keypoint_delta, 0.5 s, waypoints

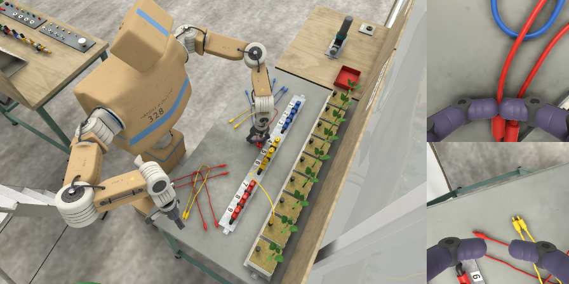R -142 1044 310, 6 100 -4, -62 7 78, 18, tips 0 -18 130, 0 17 130. L 219 1236 755, 0 100 0, 99 0 15, 0, tips 0 8 127, 0 -7 128. Base. Camera 2083, 0 85 52, 100 0 0

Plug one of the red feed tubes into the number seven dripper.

R500500500498501504504500497t500499500i500500500 L500491501500501499500501499t500486492i500523485 B500500500
